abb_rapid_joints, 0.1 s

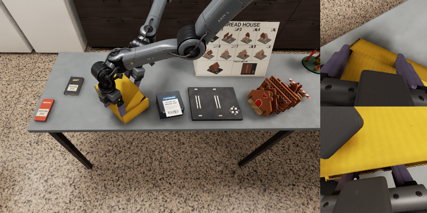R joints 4 8 -53 85 9 -63 27, 389 21 953, 35 12 -93, 32 -95 0, 62. L joints 21 -9 -24 53 42 -77 15, 500 122 946, 0 18 -98, 50 -85 -15, 94. Torso joints 722. Base. Camera 516 624 1678, -25 -49 -83, -91 40 3
T_ROB_R: MoveAbsJ [4.1,8.1,-52.7,85.4,9.3,-63.1,26.7], vmax, fine, tool0;
T_ROB_R: g_MoveTo 62.4;
T_ROB_L: MoveAbsJ [21.2,-9.5,-24.2,52.7,42.0,-77.0,15.2], vmax, fine, tool0;
T_ROB_L: g_MoveTo 93.8;
Set_torso [722.1];
Set_base [0.0,0.0,0.0];

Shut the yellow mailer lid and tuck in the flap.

T_ROB_R: MoveAbsJ [4.5,7.3,-52.5,82.7,9.1,-61.2,26.8], vmax, fine, tool0;
T_ROB_L: MoveAbsJ [20.9,-9.5,-24.3,53.1,42.1,-77.3,15.0], vmax, fine, tool0;
T_ROB_L: g_MoveTo 93.5;
